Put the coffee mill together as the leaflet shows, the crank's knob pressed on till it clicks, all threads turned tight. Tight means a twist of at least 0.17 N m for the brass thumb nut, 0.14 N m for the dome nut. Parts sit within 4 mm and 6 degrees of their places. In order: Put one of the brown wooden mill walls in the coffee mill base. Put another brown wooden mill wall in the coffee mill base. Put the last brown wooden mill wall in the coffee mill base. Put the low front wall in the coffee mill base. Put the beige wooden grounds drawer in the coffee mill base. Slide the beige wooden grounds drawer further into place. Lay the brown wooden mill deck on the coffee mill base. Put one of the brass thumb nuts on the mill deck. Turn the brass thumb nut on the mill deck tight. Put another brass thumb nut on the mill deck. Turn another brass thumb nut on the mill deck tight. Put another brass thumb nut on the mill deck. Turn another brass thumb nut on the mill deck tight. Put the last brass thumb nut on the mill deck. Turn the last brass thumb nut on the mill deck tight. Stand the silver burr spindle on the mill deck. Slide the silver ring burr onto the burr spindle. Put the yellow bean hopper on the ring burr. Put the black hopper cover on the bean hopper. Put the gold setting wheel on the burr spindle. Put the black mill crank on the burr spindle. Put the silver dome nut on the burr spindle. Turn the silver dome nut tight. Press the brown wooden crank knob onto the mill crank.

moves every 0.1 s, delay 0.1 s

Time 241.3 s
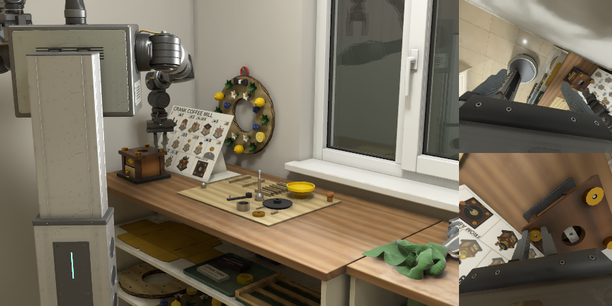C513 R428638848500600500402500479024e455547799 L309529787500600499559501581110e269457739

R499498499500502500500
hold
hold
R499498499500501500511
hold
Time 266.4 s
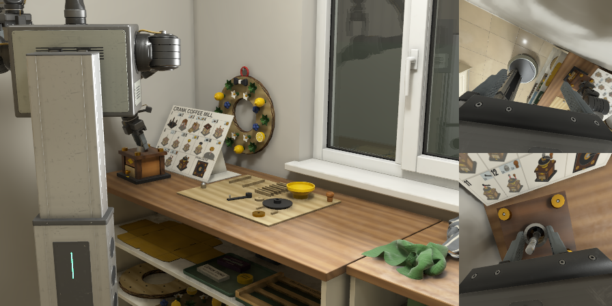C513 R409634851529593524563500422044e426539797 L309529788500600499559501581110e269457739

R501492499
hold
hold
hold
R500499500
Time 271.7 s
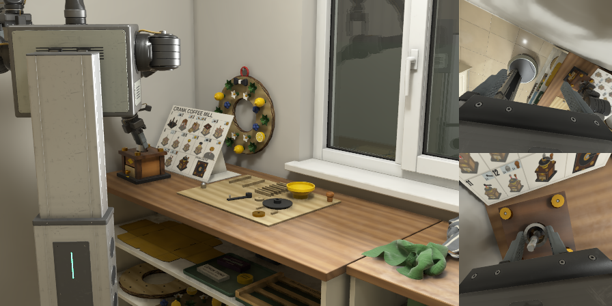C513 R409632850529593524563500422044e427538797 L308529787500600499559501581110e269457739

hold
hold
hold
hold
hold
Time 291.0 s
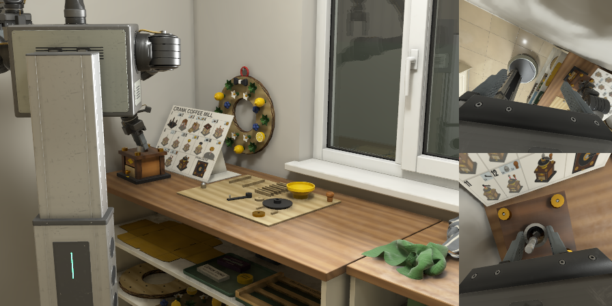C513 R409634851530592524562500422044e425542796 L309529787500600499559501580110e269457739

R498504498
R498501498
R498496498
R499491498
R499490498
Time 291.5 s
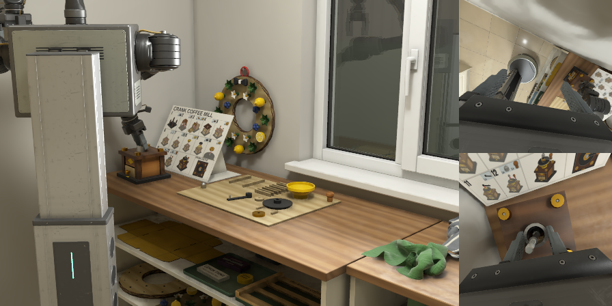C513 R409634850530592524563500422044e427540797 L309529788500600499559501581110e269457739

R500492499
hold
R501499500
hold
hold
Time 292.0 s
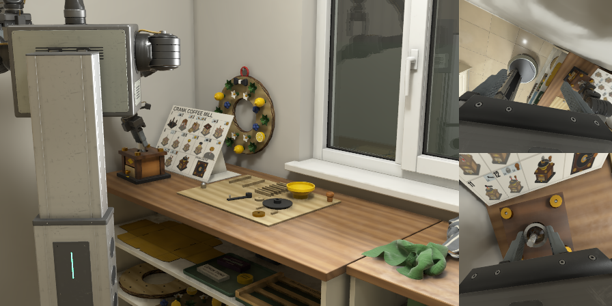C513 R409631850530593524563500422044e427539797 L309529787500600499559501581110e269457739

hold
hold
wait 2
R500499500500500499500
R500500500501500498500
R500500500503500497500
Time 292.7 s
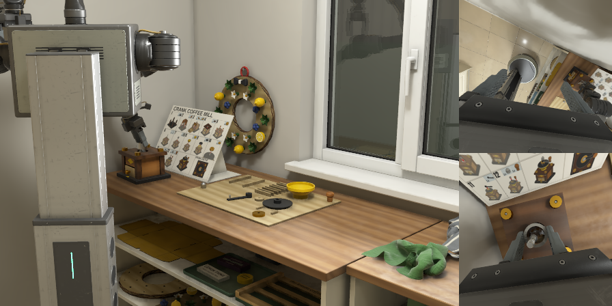C513 R409631850530592524563499422044e426539797 L309529787500600499559501580110e269457739

R500501500504500496500
R501501500504500495500
R501501500504500494500
R501500500504500495500
R500501499504500495500
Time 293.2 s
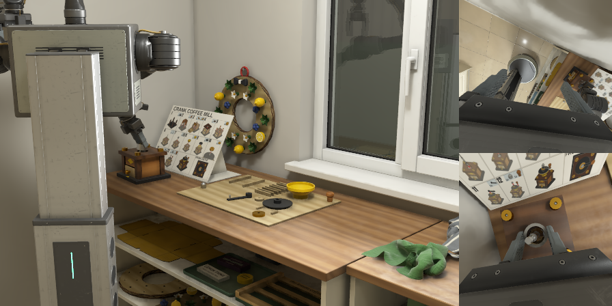C513 R409632850538588530563500422044e422541795 L309529787500600499559501580110e269457739

hold
R500500500502500498500
R500499500501500499500
hold
hold
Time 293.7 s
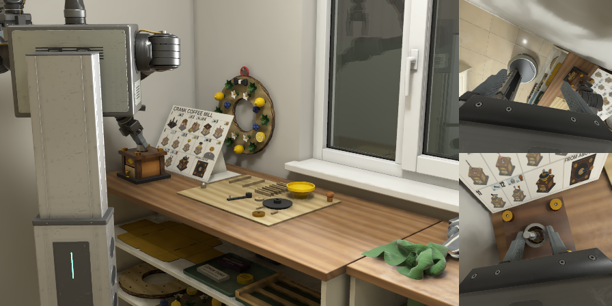C513 R410632850541585533563500422044e420543794 L309529787500600499559501580110e269457739

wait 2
R500500500
R501501500
R500503500
R500505500
R500506500
R501506500
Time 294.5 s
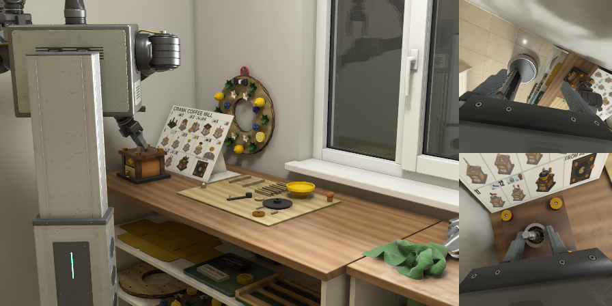C513 R410634850541585533563500422044e419544793 L309529787500600499559501581110e269457739

R501508500
R501509500
R501509500500500500500
hold
hold
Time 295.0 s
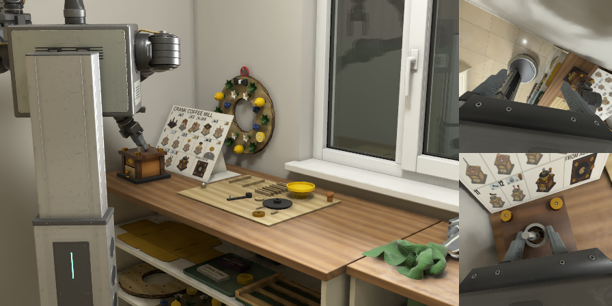C513 R410634851542584533562500422045e418545793 L309529787500600499559501581110e269457739

hold
hold
R499500499
hold
R500499500
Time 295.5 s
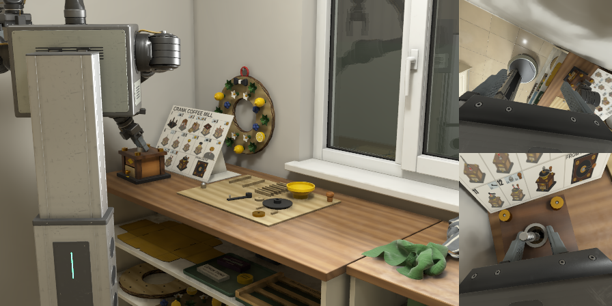C513 R410636851542584534562500422044e418546793 L309529787500600499559501580110e269457739

hold
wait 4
R500499500
hold
R501498500501500499500
R501498501
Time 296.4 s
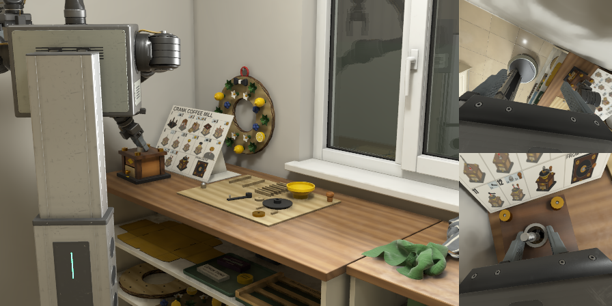C513 R410635851542584534562500422044e419546793 L309529787500600499559501581110e269457739

R500498501502500497500
R500498500503500496500
R500499500504500496500
R501500500503500496500
R500500500502500497500
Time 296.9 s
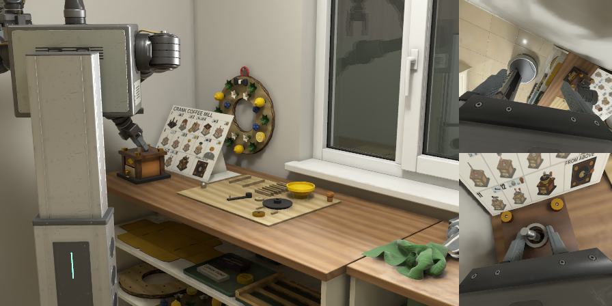C513 R410635851547580538563500422044e415548791 L308529787500600499559501581110e269457739

R500501500502500498500
Re500507499
R501501500
hold
hold
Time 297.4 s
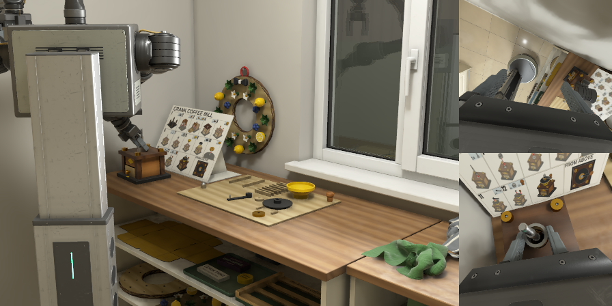C513 R410635851548578539563500422044e415550790 L309529787500600499559501581110e269457739

hold
hold
hold
R500500500
R500501500
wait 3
R501500500500500500513
hold
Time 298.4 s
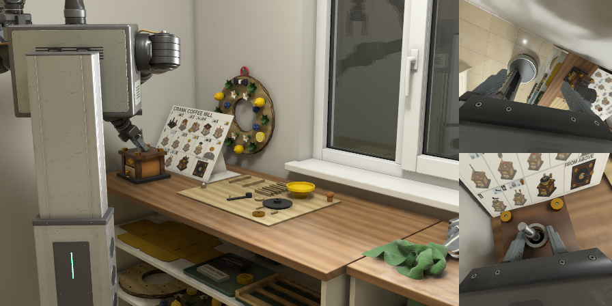C513 R410636851548578539563500422044e415550790 L309529787500600499559501580110e269457739

hold
R500500500
hold
hold
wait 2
R500497500
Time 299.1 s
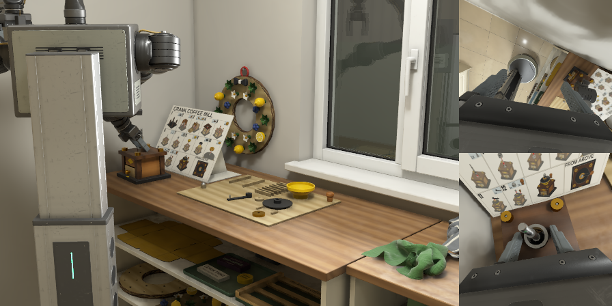C513 R410636851548578539563500422057e414550790 L309529787500600499559501580110e269457739

R500491500
R501481500
R500472500
R500463500
R500459499e510465508
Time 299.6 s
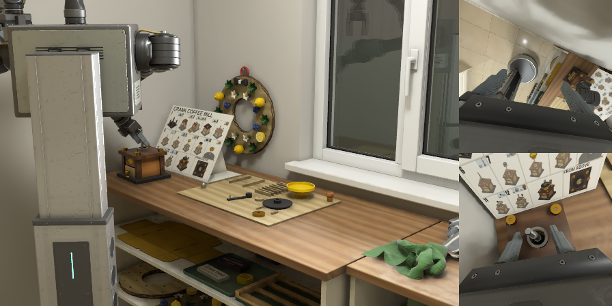C513 R410626851548578539563500422057e418541794 L309529787500600499559501580110e269457739

R502459498e506461507
R506461497499501500500e507458505
R513468493498501501500e518462506
R521475488498501502500e528466507
R530484484498501503500e533465506
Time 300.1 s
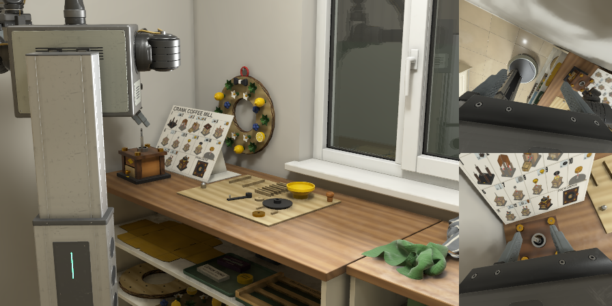C513 R412608849548579538562500422057e423524797 L308529787500600499559501581110e269457739

R537492480497501503493e535461502
R546498474497502504500e542461500
R553504468496503505483e554472500
R557507466495503506500
R559509467495502506488
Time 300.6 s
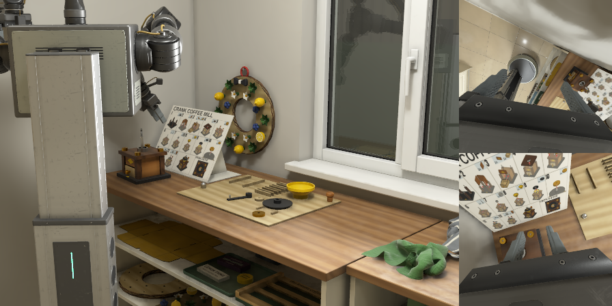C513 R437604836543584533560500420039e452504799 L308529787500600499559501581110e269457739

R560511467495502506500
R558511467496502506495
R558511466496502506500
R557511466496502505500e572511474
R557512467496502505500e575517466
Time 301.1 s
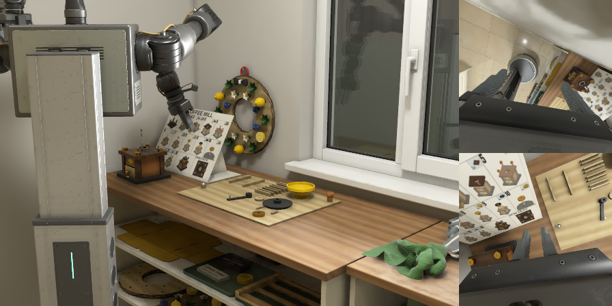C513 R469610819534591524557501418022e491506791 L309529787500600499559501580110e269457739

R557513467496502506500e576522456
R558514467496502506500e572524448
R558515467496502506500e565525441
R558516467496502506500e560528433
R557516466497502505500e549527433
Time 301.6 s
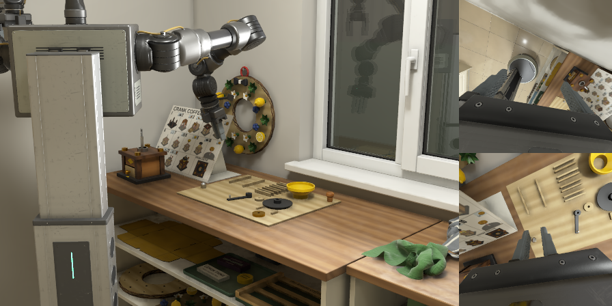C513 R500618802525596516554500416022e529519763 L309529787500600499559501580110e269457739

R557516466497502505500e540523431
R557517467497502506500e531518434
R556518468497502506500e521513441
R556519468497502505500e514513448
R556519468497502505500
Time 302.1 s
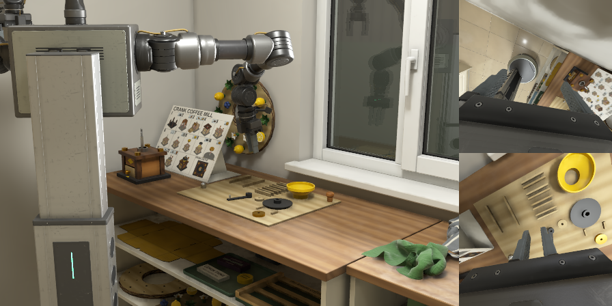C513 R531627786515598509551500414022e545528730 L309529787500600499559501580110e269458739

R556520468497502506500
R554521469497502506500
R553522469497502505500
R547521474498501504500
R540520478498501503500
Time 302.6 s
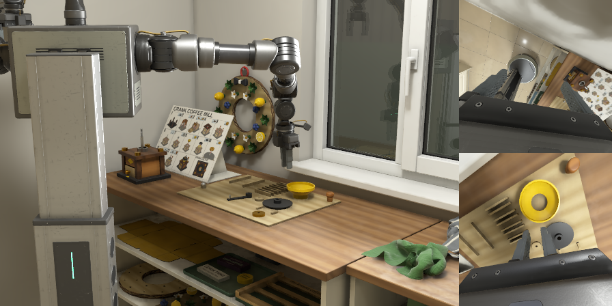C513 R560638769505600503547500412022e547532720 L309529787500600499559501581110e269458739

R532517482498501503500
R523514487499501502500
R514511492
R506508496500500500500
R502503498
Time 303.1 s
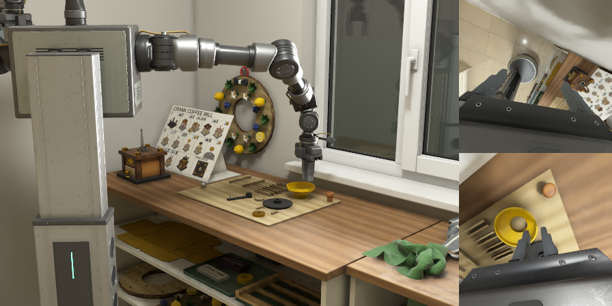C513 R574646763500600501546500411022e546534725 L309529787500600499559501580110e269458739

hold
hold
hold
hold
R500505501
R499511501
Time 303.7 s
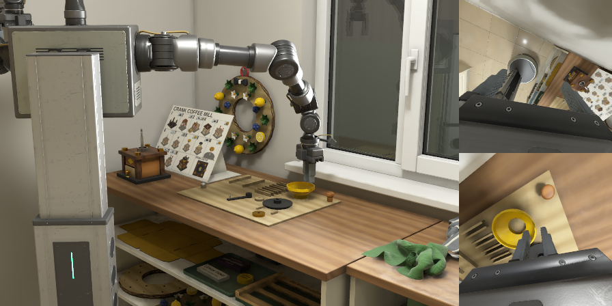C513 R574647762500600501546500411022e545535725 L309529787500600499559501580110e269458739

R499516500
R499519501e497513509
R500516501e498514508
R500510500
R500504500500500500500
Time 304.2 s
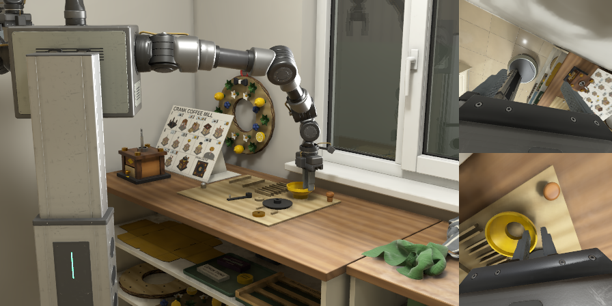C513 R574655763500600500546500411022e544540729 L309529787500600499559501581110e269458739

hold
hold
R500499500500500500478
hold
hold
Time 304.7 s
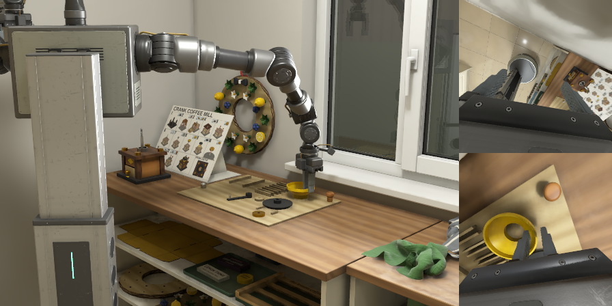C513 R574656763500600500546500411022e544540730 L309529787500600499559501580110e269458739

hold
hold
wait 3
R499496499
R499491500
R495482502
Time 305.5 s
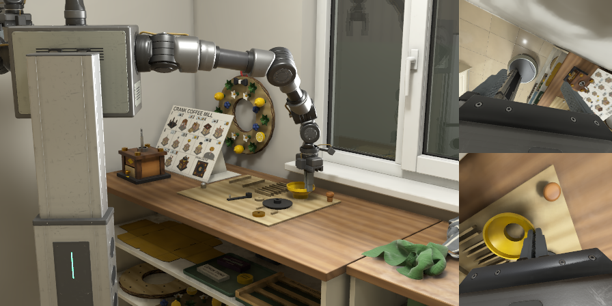C513 R574655762500600500546500411003e544539729 L309529787500600499559501580110e269458739

R490474506
R479470511500499501500
R469470516
R461473520500498500500
R455476524
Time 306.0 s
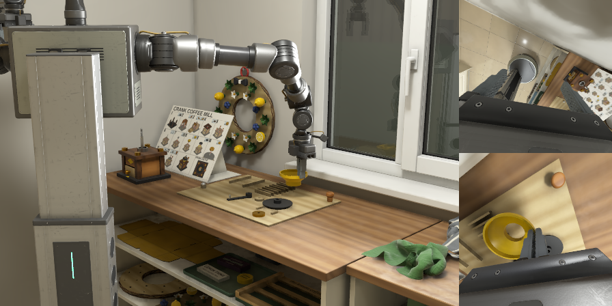C513 R563641768500600500547500412003e546533722 L309529787500600499559501581110e269458739

R451478526500498500500
R449478527500498501500
R450479526500498501500
R449479527
R446479529500498500500
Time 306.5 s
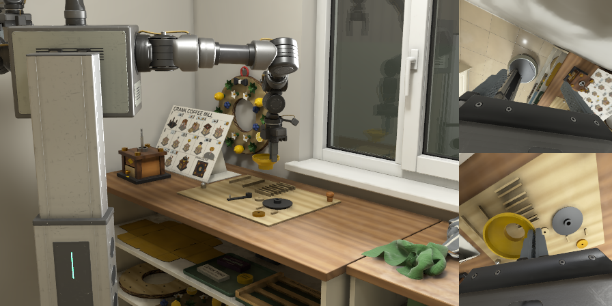C513 R537629781500600500551500414003e545531729 L309529787500600499559501581110e269458739

R442479530500498501500e490494539
R441479531500498501500e487491545
R440479531500498501500
R439479532500498500500
R439480531500498500500e470482553
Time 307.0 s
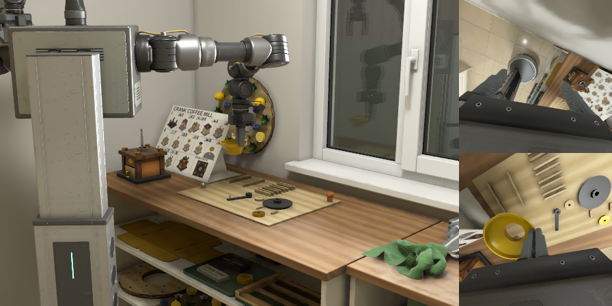C513 R505618796500600500553500416003e536527752 L309529787500600499559501580110e269458739

R439482532500497501500e463475555
R440482532e461477550
R438483532500498500500e455478549
R439484531500497500500e450482546
R439485532e450485540
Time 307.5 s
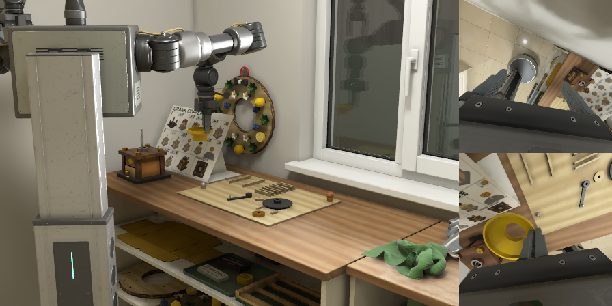C513 R472609813501600500557500418003e512515779 L309529787500600499559501581110e269458739

R439486532500498501500
R438486532e442488533
R440487531501498500500e440486528
R443488530501497500500e442488522
R447490527e444495518
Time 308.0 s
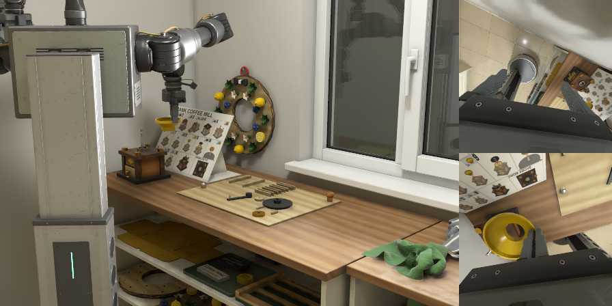C513 R440602829500600500560499420003e481509795 L309529787499600499559501580110e269458739

R456494523e452500513
R463499519501499501500e460502509
R474506514
R483512510501499500500
R490519506
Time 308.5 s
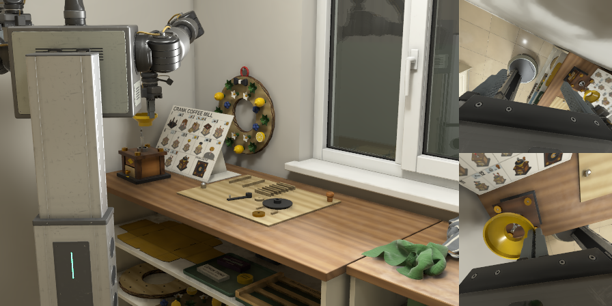C513 R420601838500600500562500421003e462510799 L308529787500600499559501580110e269458739

R494525503
R497530501
R500531500
R501529500
R500524500
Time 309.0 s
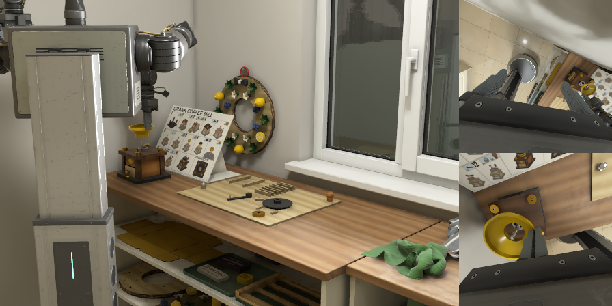C513 R417615840500600500562500422003e457520801 L309529787500600499559501580110e269458739

R500517499
R500510500
hold
R500501500
hold
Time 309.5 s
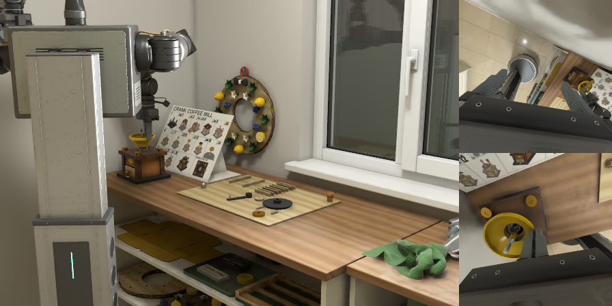C513 R417623840500600500562500422003e456526801 L309529787500600499559501581110e269458739

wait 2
R500500500
R500501500
R500504500
R500507500
R500509500
R500509499
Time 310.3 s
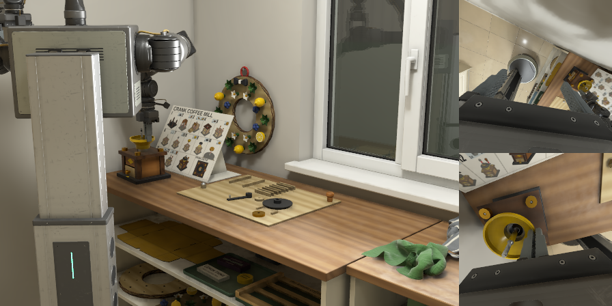C513 R417626840500600500562500422003e455528801 L309529787500600499559501580110e269458739

R500508499
R500505500
hold
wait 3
R500500500500500500513
hold
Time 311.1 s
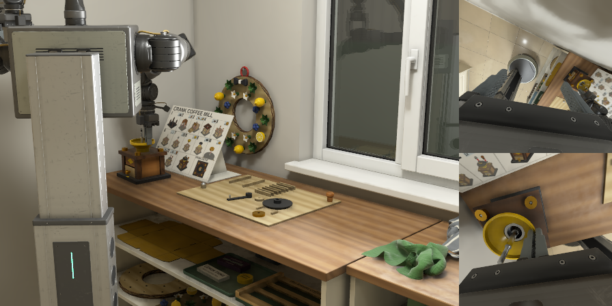C513 R417629840500600500562500422003e455530801 L309529787500600499559501580110e269458739

hold
hold
hold
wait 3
R500496500
R500491500
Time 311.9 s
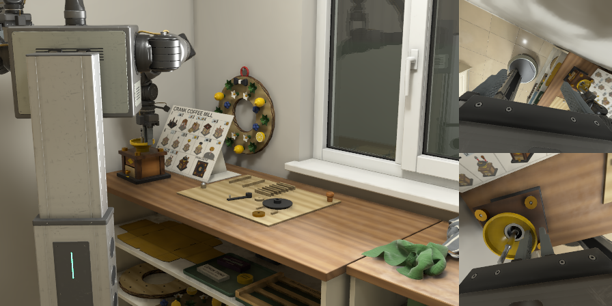C513 R417628840500600500562500422016e455530801 L309529787500600499559501580110e269458739

R500480500
R501471499
R505467496
R511468493
R521476488
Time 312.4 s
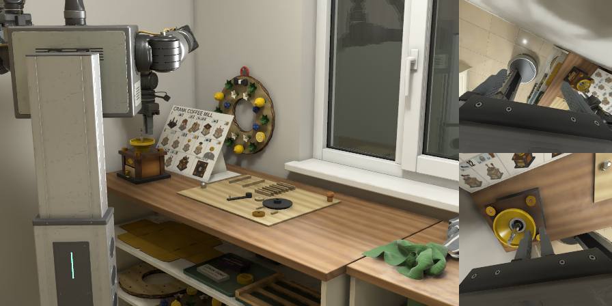C513 R418616839500600501562500422016e458522801 L308529787500600499559501581110e269458739

R531486482500499500504
R540496477
R545502474499499501513
R549507470
R551509468500499500508
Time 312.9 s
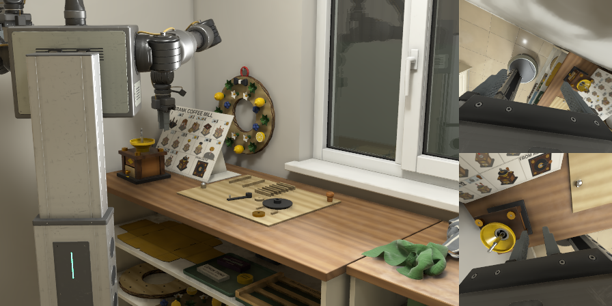C513 R440612827499600501563501423029e486517795 L309529787500600499559501580110e269458739

R553511465e550501475
R556513462499499499507
R557515461
R558516460
R557517460500499500500
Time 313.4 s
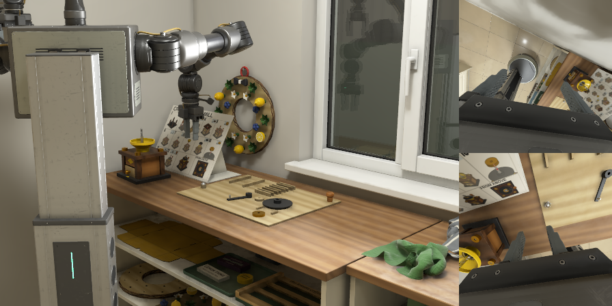C513 R470619808500600500564500424044e514520778 L308529787500600499559501581110e269458739

R556519459
R553520460
R552520459499499500500
R552521458
R552522459500499500500
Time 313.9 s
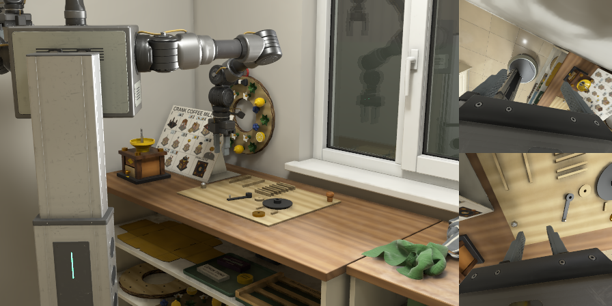C513 R499630787500600500566500425044e536527751 L309529787500600499559501581110e269458739

R552524457e523517439
R550524458
R550524457500499499500
R548525457
R543524460
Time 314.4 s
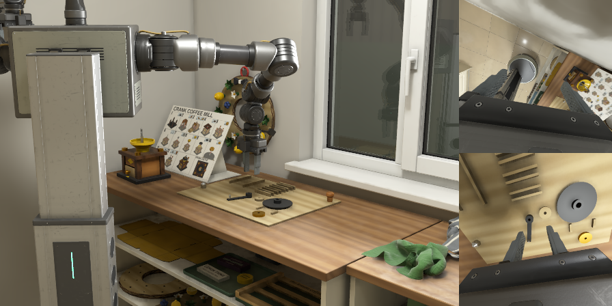C513 R525642767500600500567500426044e545533727 L309529787500600499559501581110e269458739

R539523463500499500500
R533519469
R526515476
R518510484
R510506490
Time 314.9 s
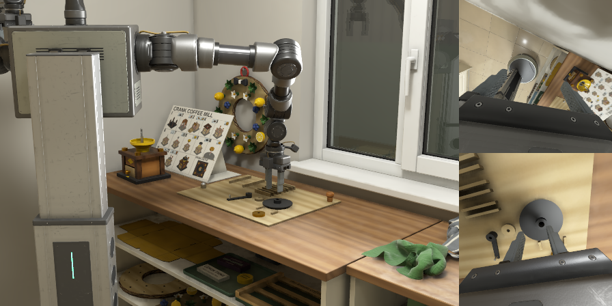C513 R544652750500600500568500426044e547533713 L309529787500600499559501581110e269458739

R504503495
hold
hold
hold
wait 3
R500504501
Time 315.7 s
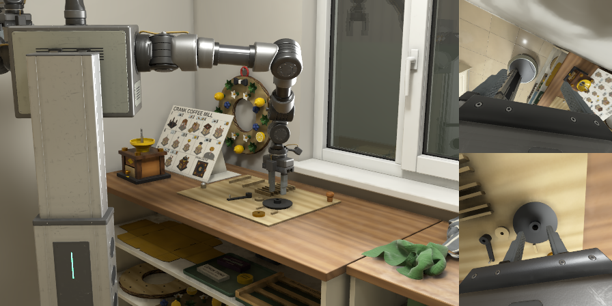C513 R545653749500600500568500426044e547533713 L309529787500600499559501580110e269458739

R500510501
R500517500
R500520500
R500516500
R500509500e498506503
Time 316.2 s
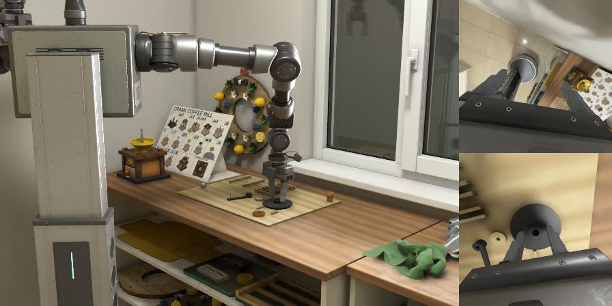C513 R545661749500600500568500426044e546536720 L309529787500600499559501580110e269458739

R500504499
hold
R500499501
R500499501500499500460
R500500501500500500460
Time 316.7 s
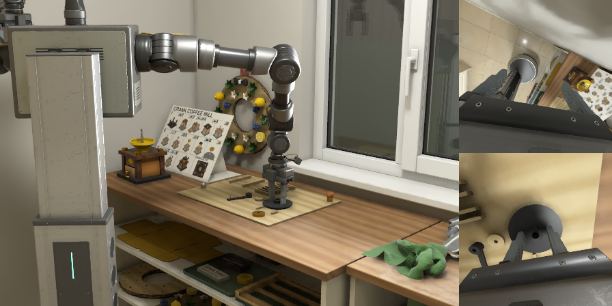C513 R545662749500600500568500426044e546537720 L309529787500600499559501581110e269458739

R500500500500500500460
R500500500500500500463
hold
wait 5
R500496499
R499490500
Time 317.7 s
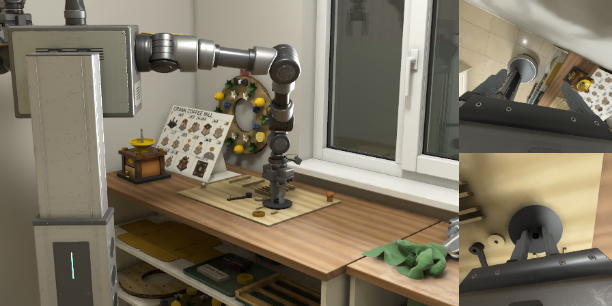C513 R545662749500600500568500427027e546537719 L309529787500600499559501580110e269458739

R496481504
R490473508500499500500
R482468516
R474468524500499500500
R467470531500498500500
